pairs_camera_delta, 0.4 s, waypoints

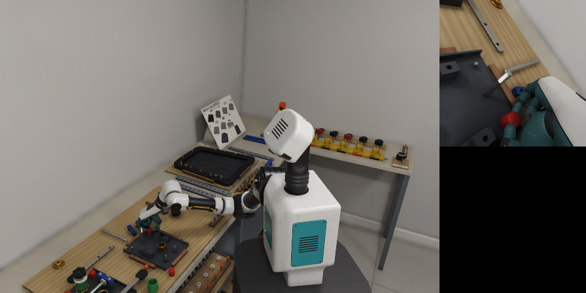R -303 365 1451, -2 91 42, -100 0 -4, 8, tips 18 31 107, 18 62 109, 7 45 62, -10 43 56, -22 42 50. Base. Camera 1773, 2 -91 -42

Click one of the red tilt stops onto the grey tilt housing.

position x=+2 y=+19 z=+8 grip=-8 thumb thumb_x=+3 thumb_y=+25 thumb_z=-17 index index_x=+6 index_y=-26 index_z=-19 middle middle_x=+0 middle_y=+0 middle_z=+0 ring ring_x=+0 ring_y=-1 ring_z=+0 little little_x=+0 little_y=+0 little_z=+0 | base forward=+0 left=+0 turn_left=+0.0
